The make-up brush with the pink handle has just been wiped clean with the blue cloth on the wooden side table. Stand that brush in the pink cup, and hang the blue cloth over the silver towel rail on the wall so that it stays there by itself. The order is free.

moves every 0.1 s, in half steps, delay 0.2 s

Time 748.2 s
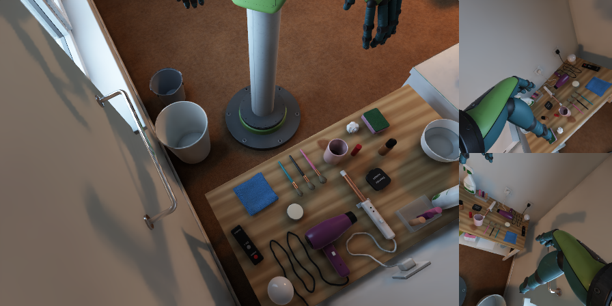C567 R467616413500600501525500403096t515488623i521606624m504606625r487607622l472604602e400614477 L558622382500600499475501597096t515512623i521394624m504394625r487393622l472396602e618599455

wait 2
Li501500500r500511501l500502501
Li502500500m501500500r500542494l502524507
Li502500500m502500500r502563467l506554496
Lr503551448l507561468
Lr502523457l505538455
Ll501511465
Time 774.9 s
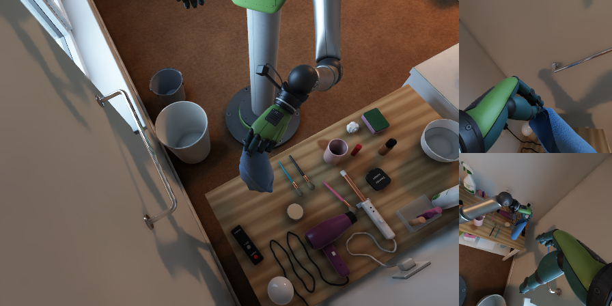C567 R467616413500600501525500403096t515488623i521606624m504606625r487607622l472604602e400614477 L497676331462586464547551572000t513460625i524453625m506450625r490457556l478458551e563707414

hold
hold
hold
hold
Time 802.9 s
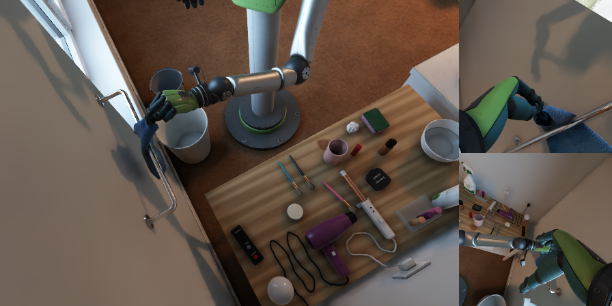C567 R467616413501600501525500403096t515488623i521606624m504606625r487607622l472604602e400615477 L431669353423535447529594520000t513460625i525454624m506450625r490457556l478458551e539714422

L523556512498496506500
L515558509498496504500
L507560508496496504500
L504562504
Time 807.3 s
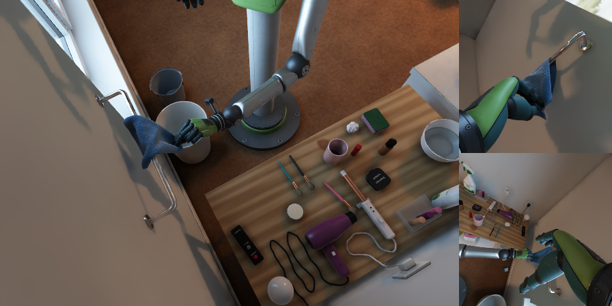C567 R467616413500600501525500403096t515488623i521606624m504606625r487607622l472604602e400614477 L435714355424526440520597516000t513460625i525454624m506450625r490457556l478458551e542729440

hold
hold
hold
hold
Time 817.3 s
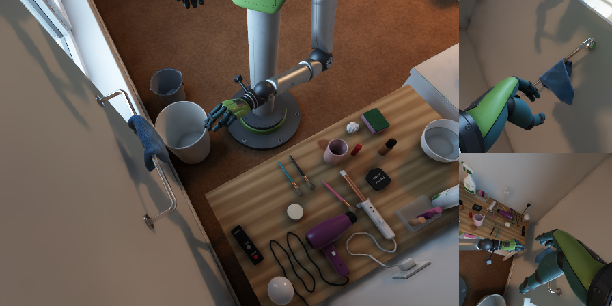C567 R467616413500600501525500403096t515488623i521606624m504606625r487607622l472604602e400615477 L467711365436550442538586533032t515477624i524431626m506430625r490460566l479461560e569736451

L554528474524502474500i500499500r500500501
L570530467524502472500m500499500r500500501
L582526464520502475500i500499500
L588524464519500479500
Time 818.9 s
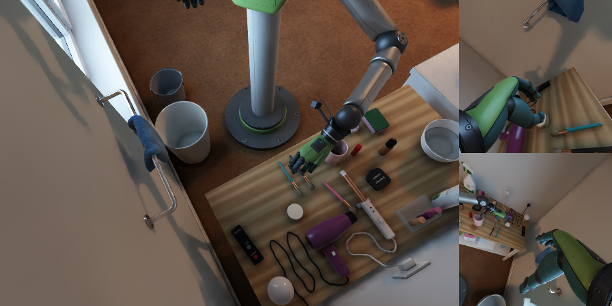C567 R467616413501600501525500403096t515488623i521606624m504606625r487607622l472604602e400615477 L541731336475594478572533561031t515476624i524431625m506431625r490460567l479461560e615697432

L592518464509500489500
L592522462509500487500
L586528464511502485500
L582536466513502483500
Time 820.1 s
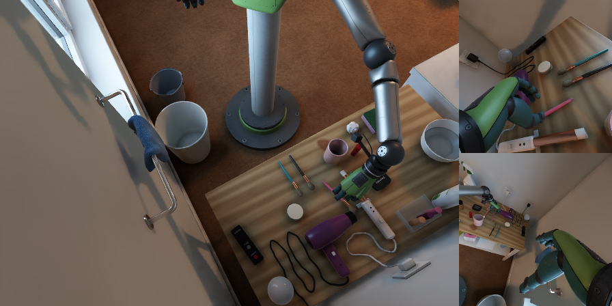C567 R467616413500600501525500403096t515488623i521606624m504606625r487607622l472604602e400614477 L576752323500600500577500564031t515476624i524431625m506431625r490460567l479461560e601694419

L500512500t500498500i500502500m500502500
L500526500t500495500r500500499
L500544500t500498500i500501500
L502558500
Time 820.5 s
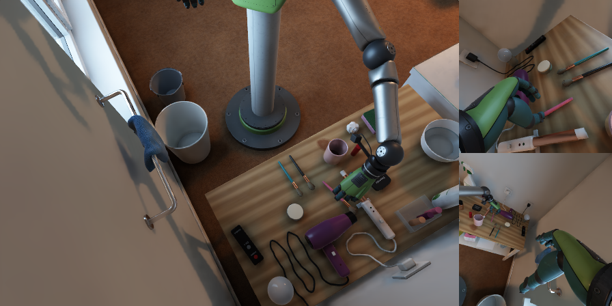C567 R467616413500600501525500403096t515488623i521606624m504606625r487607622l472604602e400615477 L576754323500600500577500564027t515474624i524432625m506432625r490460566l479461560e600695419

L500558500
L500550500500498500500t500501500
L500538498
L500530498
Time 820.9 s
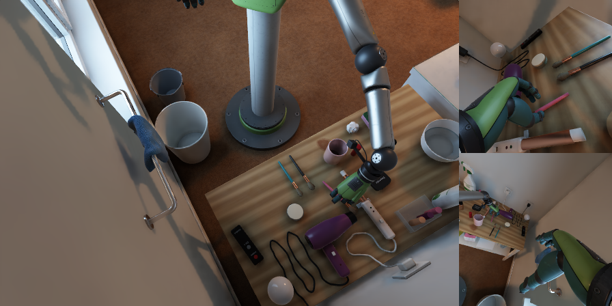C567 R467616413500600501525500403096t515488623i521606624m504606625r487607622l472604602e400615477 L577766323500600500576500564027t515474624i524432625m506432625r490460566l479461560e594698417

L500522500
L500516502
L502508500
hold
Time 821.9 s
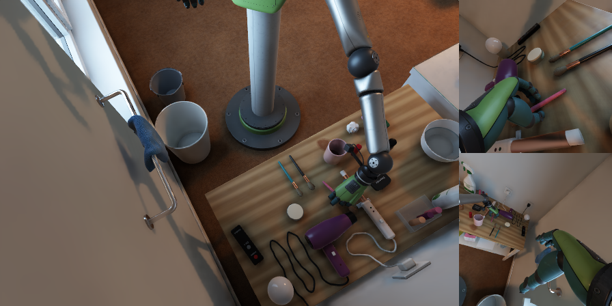C567 R467616413500600501525500403096t515488623i521606624m504606625r487607622l472604602e400615477 L577771323500600500576500565026t516474625i524433625m506433625r490460566l479461560e590699415

Lt499494500i500505500m500504500
Lt499494499i500505500m500504500
Lt500493499i500505500m500504500
Lt500493499i500505500m500504500
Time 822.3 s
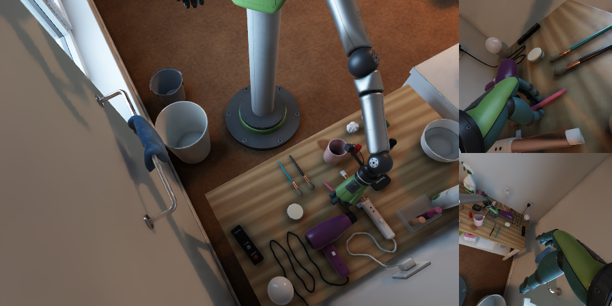C567 R467616413500600501525500403096t515488623i521606624m504606625r487607622l472604602e400615477 L577771323500600500576500565015t515470625i524441625m506439625r490460566l479461560e590698415

Li500506500m500504500
Lt500501500i500501500m500505500
Lt500498499i499502499m501500500
Lt501491497i499505498m500502498l500500499
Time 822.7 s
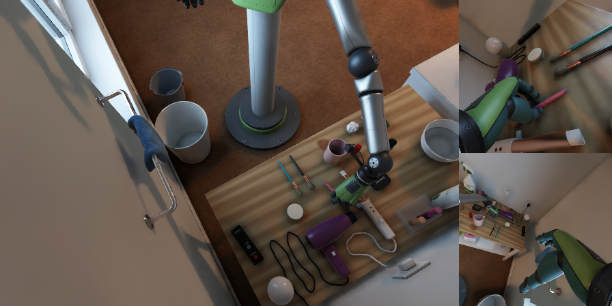C567 R467616413500600501525500403096t515488623i521606624m504606625r487607622l472604602e400615477 L577771323500600500576500565008t515467625i524445626m506444626r490460566l479461560e590699415

Lt502484495i498508497m500504497r500500497l500500497
Lt502481494i498510497m499507497l501500497
Lr500500497
Lm499508496r500500497l501499497
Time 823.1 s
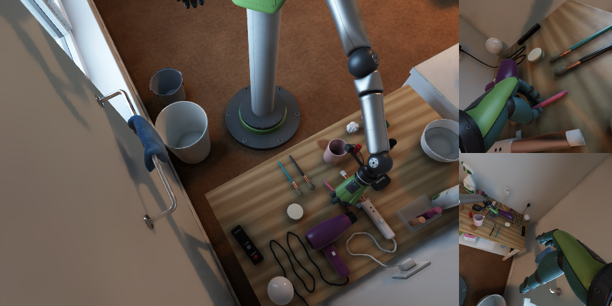C567 R467616413500600501525500403096t515488623i521606624m504606625r487607622l472604602e400615477 L576771323500600500576500565006t515465624i524445626m507443625r490460564l479461557e590699415

Li498510496
Lr500500497
Li498509496r500499497l500500498
L500506504
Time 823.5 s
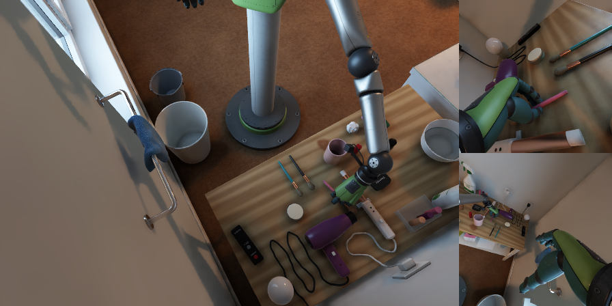C567 R467616413500600501525500403096t515488623i521606624m504606625r487607622l472604602e400615477 L577771323500600500576500565005t515465624i524445626m506444625r490460560l479460554e590699415

L497506508
L489504515r500499498l500499498
L484504523
L478504530
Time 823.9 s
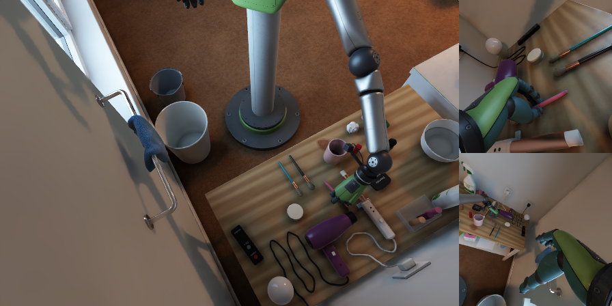C567 R467616413500600501525500403096t515488623i521606624m504606625r487607622l472604602e400615477 L575771324500600500576500565005t515465624i524445626m506444625r490459558l479460552e592700417

L476502532r499499499l500499499e540510531
L476502530
L480502525
L485502519t502487496i498507498m500505498r500499500
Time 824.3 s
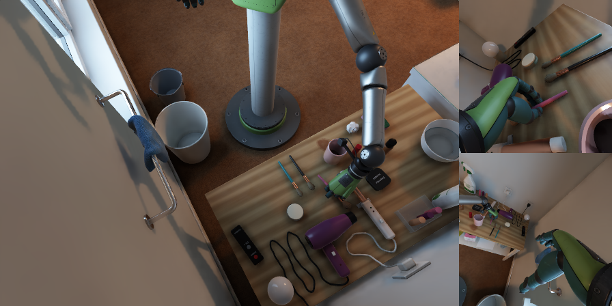C567 R467616413501600501525500403096t515488623i521606624m504606625r487607622l472604602e400615477 L571771330500600500576500565005t515465624i524445626m506444625r490458556l478458551e600703424

L493502513t501496499i499502499m500502499r501500500
Lt500501500i500499500m500499500
Lt500501500m500499500r500501500
Lt500501500i500498500m500498500
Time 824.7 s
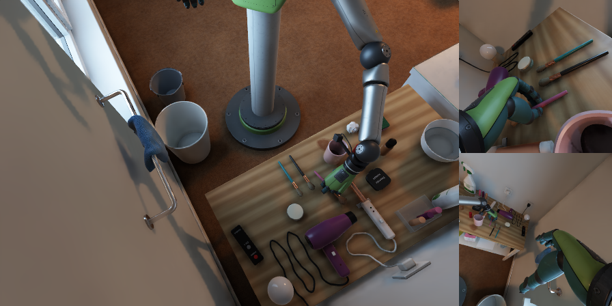C567 R467616413500600501525500403096t515488623i521606624m504606625r487607622l472604602e400615477 L569771332500600500576500565008t515466624i524444626m506443625r491458556l478458551e603703426

Lt500502500i500497500m500497500
Lt500506500i500492500m500494500r500500502l500501501
Lt501510500i501487500m500492500r500501504l500502504
Lt501511499i500486499m500493500l500501503
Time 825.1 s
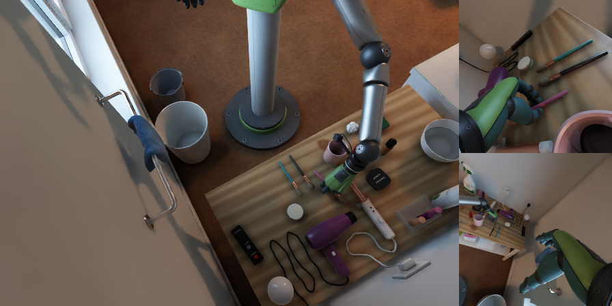C567 R467616413500600501525500403096t515488623i521606624m504606625r487607622l472604602e400615477 L569771332500600500576500565013t514468624i524442625m506439625r490459557l478459551e603703426

Lt501509499i500489499r500501506l501501505
Lt500506500
Lt500498501i500501501r500500504l500500503
Lt500495501i500505501m500498501l500500502
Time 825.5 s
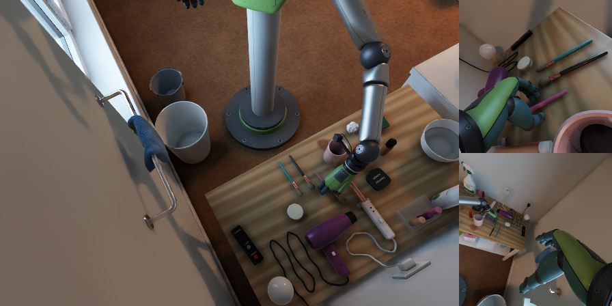C567 R467616413500600501525500403096t515488623i521606624m504606625r487607622l472604602e400615477 L569772333500600500576500565034t515479623i524427624m506433625r490460563l479461556e603703426

Lt500497500i500498500m500500501r500500502l500501503
Lt500490498i500502499m500504499r499500500l501500501
Lt501484497i499505499m500507498r500500497l501499498
L502500498t501483496i499508499m499507497r500500497l501500497
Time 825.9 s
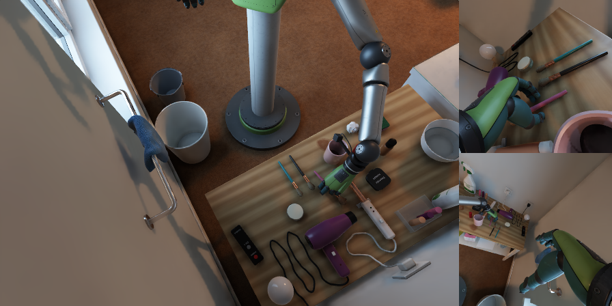C567 R467616413500600501525500403096t515488623i521606624m504606625r487607622l472604602e400615477 L569771332500600500576500565029t515475624i524428625m506433625r490460565l479461559e603703426

L507500491i499506499r500500497l501500497
L513500483t499511503i501499501m500494502r500500502l500500502
L520498473t498516504m501492503r500500502l500500502
L528498468t498516503i501497501l500501502
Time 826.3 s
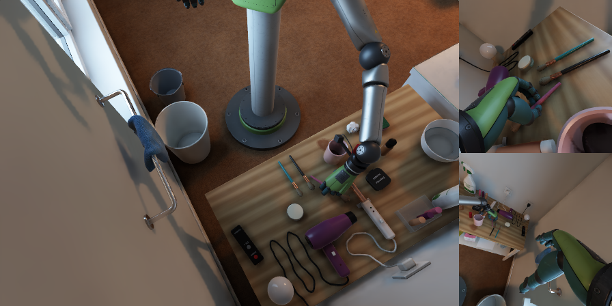C567 R467616413500600501525500403096t515488623i521606624m504606625r487607622l472604602e400615477 L570772331500600500576500565011t516462622i523435624m506438623r490460563l479460556e601703424

L524500470t500505501m500498501r500500502l500500502
L517500479
L507500489l500500501
Lt500498499m500500499
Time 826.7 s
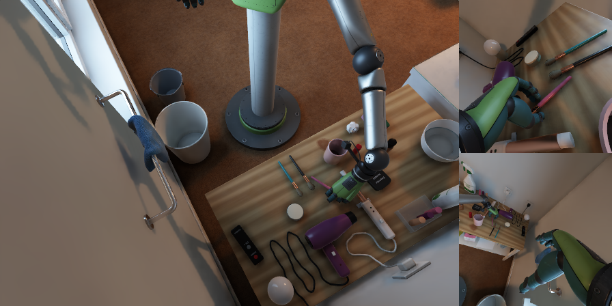C567 R467616413500600501525500403096t515488623i521606624m504606625r487607622l472604602e400614477 L575771325500600500576500565029t515476625i524432625m506432626r490460565l479461559e595701419

hold
Lt500499500
hold
L502502500500498500500
L502502500500494500500m500500501
L504502500500488500500
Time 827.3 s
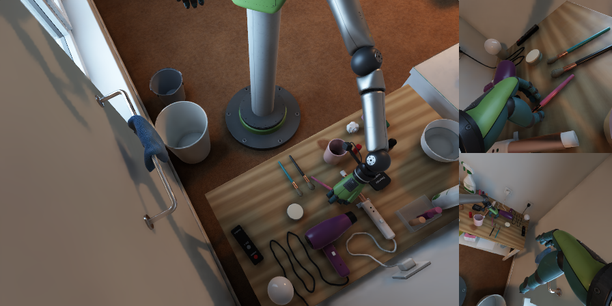C567 R467616413500600501525500403096t515488623i521606624m504606625r487607622l472604602e400615477 L575771324500600500576500565027t515474625i524432625m506432625r490460566l479461560e593700418

L506502500500482500500
L506502502500480500500t500501500
L506504502500480500500
L506504500500486500500
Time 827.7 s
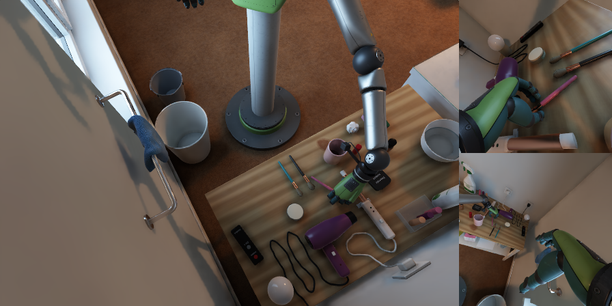C567 R467616413500600501525500403096t515488623i521606624m504606625r487607622l472604602e400615477 L576771324500600500569500572026t515473625i524432625m506432626r490460566l479461560e597701421

L504504500500492500500
L502504500500496500500t499501500
Lt499501500
hold
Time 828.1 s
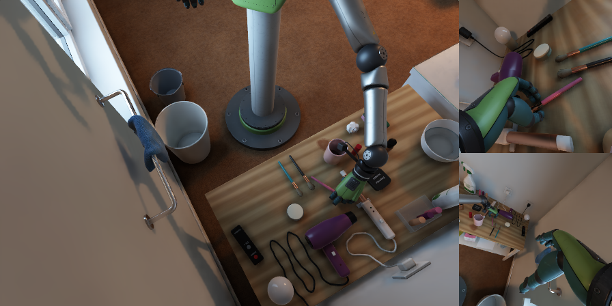C567 R467616413501600501525500403096t515488623i521606624m504606625r487607622l472604602e400615477 L577771324500600500562500578027t515474624i524432625m506432625r490460566l479461560e599702422

Lt499498500i500502500m500503500
Lt500495500i500504500m500505500
Li500504500m500505500
Lt500495500i500504500m500505500
L500504500500500500500t499495500i500504500m500505500
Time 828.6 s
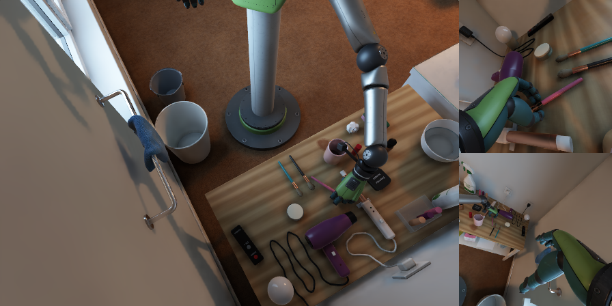C567 R467616413500600501525500403096t515488623i521606624m504606625r487607622l472604602e400615477 L577771324500600500562500579022t516472625i524435625m506436625r490460566l479461560e599702422

Lt499494500i500504500m500505500
Lt499493499i500505500m500506499
Lt499493499i500505500m500506500
Lt500497499i500505500m500501500
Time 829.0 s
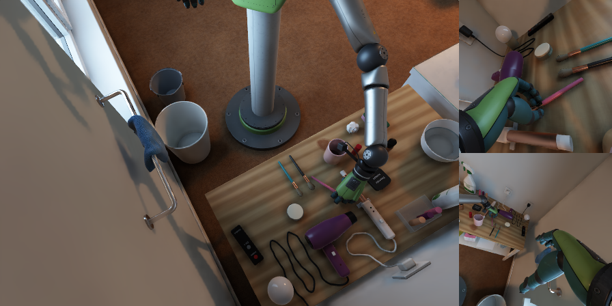C567 R467616413500600501525500403096t515488623i521606624m504606625r487607622l472604602e400615477 L577771324500600500562500579012t515468625i524440625m506442625r490460566l479461560e599702422

Li500505500
Lt500493498i499502499m500503498
Lt501486496i498504498m500507497r500499498l500500498
Lt502480494i498506497m499509496r500500497l501500497
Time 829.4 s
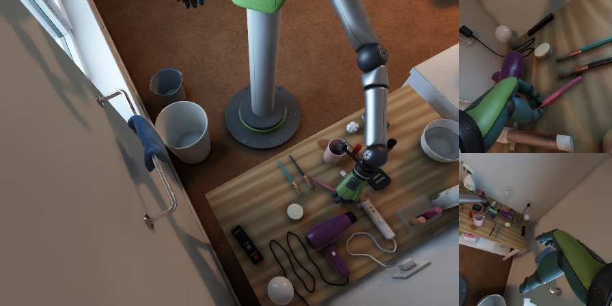C567 R467616413500600501525500403096t515488623i521606624m504606625r487607622l472604602e400615477 L577771324500600500562500579010t515468625i524444626m506443626r490460566l479461560e599702422

Lt502480493i498507497r500500497
Lr500500497l501499497
Li499508497r500500497
Lt501482494m500509496r500500497l500500498
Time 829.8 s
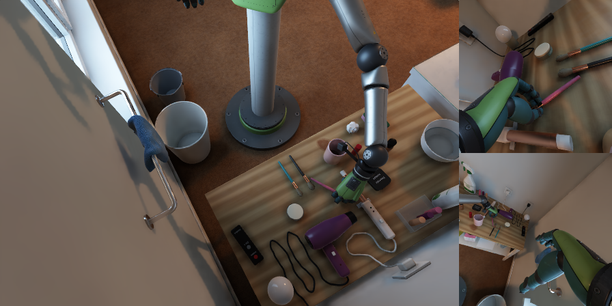C567 R467616413500600501525500403096t515488623i521606624m504606625r487607622l472604602e400615477 L577771324500600500562500579007t515466624i523443625m506444625r490460563l479461556e599702422

Lr500500497l500500498
hold
L498502500r500499497l500499498
L498490500
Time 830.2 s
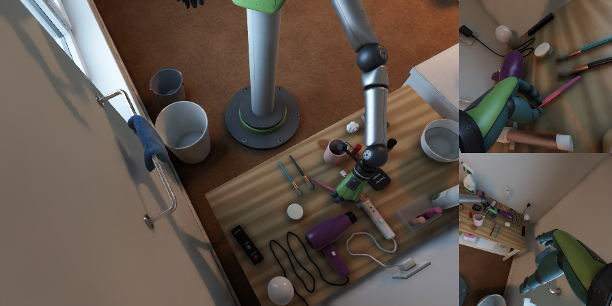C567 R467616413500600501525500403096t515488623i521606624m504606625r487607622l472604602e400615477 L577771324500600500562500579007t515466624i524443625m507444625r490460559l479460554e599702422

L498476500
L500458502498500498500r499499499l500499499
L500444502496500494500
L500434506491500489500e551468518
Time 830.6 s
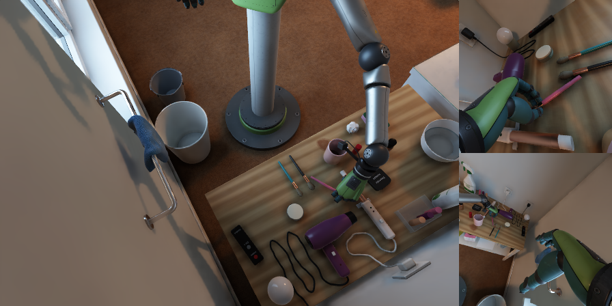C567 R467616413500600501525500403096t515488623i521606624m504606625r487607622l472604602e400615477 L577766324501600499562500579007t515466624i524443625m507444625r490459557l478459552e602700424

L499432512485500481500r500499499l500499499
L497432516480500475500
L495434516478500473500
L497434518478500471500
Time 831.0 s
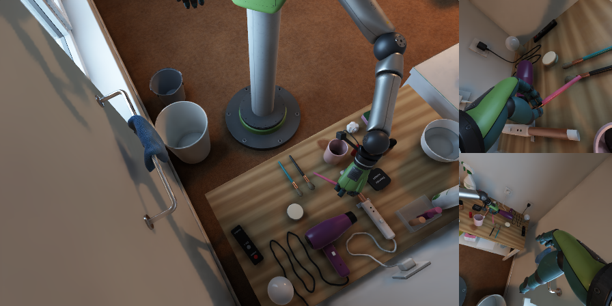C567 R467616413500600501525501403096t515488623i521606624m504606625r487607622l472604602e400615477 L578752326515598488561500579007t515466624i524443625m507444625r490458556l478458551e614693428

L497434518478500471500
L498440522478500471500
L500446524478500471500
L502452530480500471500
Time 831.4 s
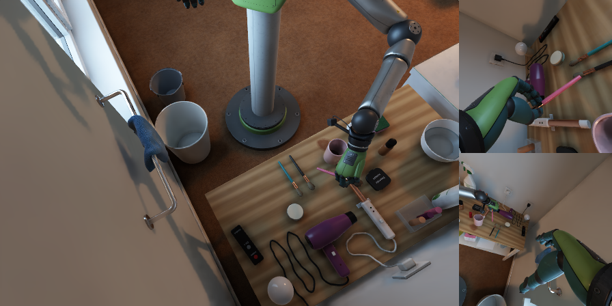C567 R467616413501600501525501403096t515488623i521606624m504606625r487607622l472604602e400615477 L578737330536589472561500579007t515466624i524443625m507444625r490458556l478458551e622686432

L502456534480500471500
L503462538478500471500
L503470542478500471500
L503476546478500471500
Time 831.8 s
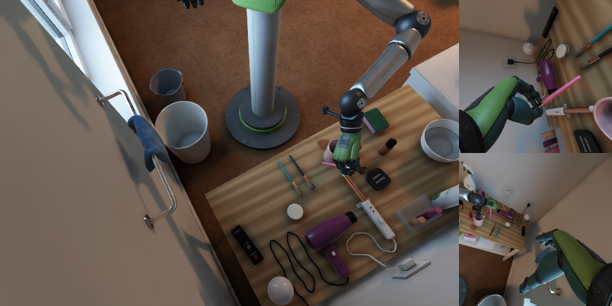C567 R467616413501600501525501403096t515488623i521606624m504606625r487607622l472604602e400615477 L579727337553574458561500579007t515466624i524443625m507444625r490458556l478458551e627682436

L503480550478500471500
L506484554478500471500
L506484554478500471500
L505486550480500473500
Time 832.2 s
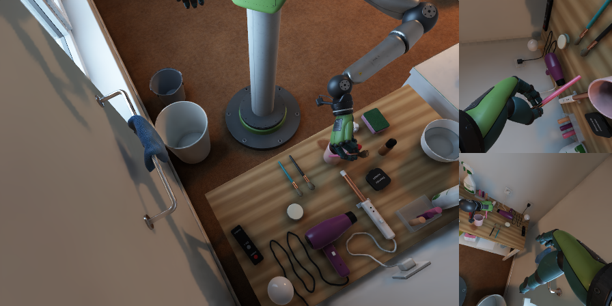C567 R467616413501600501525501403096t515488623i521606624m504606625r487607622l472604602e400615477 L580721348567552447562500579007t515466624i524443625m507444625r490458556l478458551e631678440

L505488546482500475500
L504490534487500481500
L501494520491500489500
L501498508496500494500
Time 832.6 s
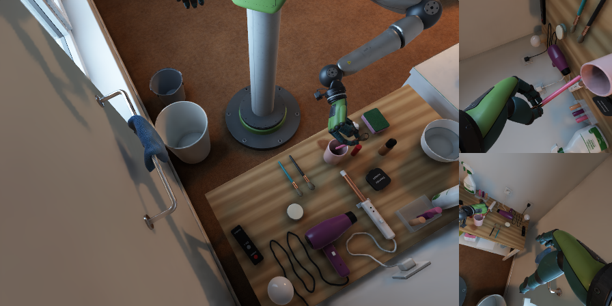C567 R467616413501600501525500403096t515488623i521606624m504606625r487607622l472604602e400615477 L581717357574532441562500579007t515466624i524443625m507444625r490458556l478458551e632677443

hold
hold
L500510500
L500524502
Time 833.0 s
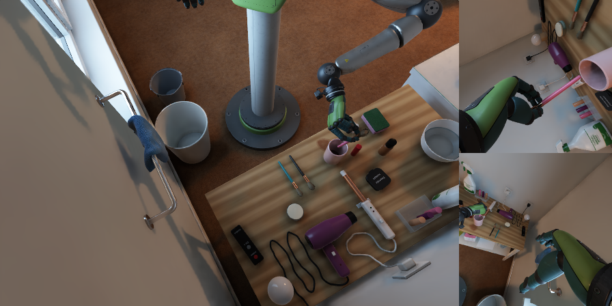C567 R467616413500600501525500403096t515488623i521606624m504606625r487607622l472604602e400615477 L581717358575529441562500578007t515466624i524443625m507444625r490458556l478458551e632677443

L500540504
L498552504
L494556506
L493556509
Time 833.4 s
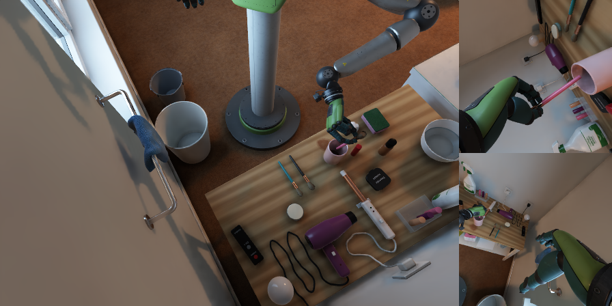C567 R467616413500600501525500403096t515488623i521606624m504606625r487607622l472604602e400615477 L581725359575529441562500579007t515466624i524443625m507444625r490458556l478458551e631682443

L491556509
L491554509e484534499
L492544507
L494534502
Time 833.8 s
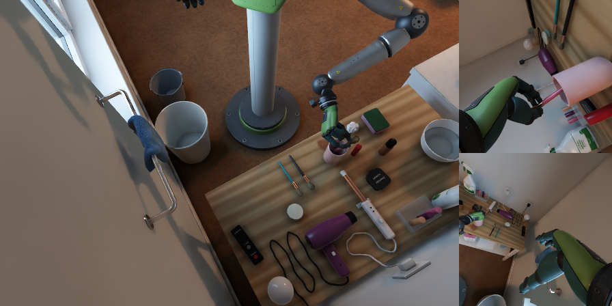C567 R467616413500600501525500403096t515488623i521606624m504606625r487607622l472604602e400615477 L579737360575529441562500579007t515466624i524443625m507444625r490458556l478458551e628690444

L498526502
L500518500t501487496i499506498m499508497
L500512500t500495499i500502499m500503499
Lt500501500i500499500m500499500
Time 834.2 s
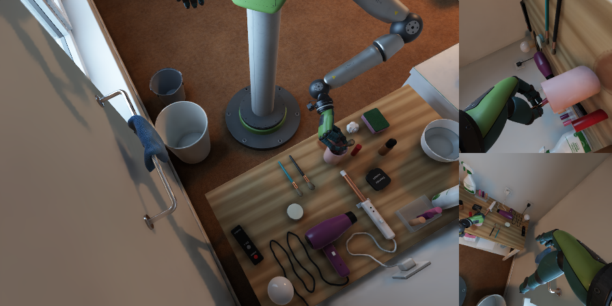C567 R467616413500600501525500403096t515488623i521606624m504606625r487607622l472604602e400615477 L579743361575529441562500579007t515466624i524443625m507444626r490458556l478458551e627693444

Lt500501500i500498500
L500498500t500501500i500498500m500498500
Lt500502500i500497500m500498500
Lt500505499i500495500m500493499r500501501l500501501
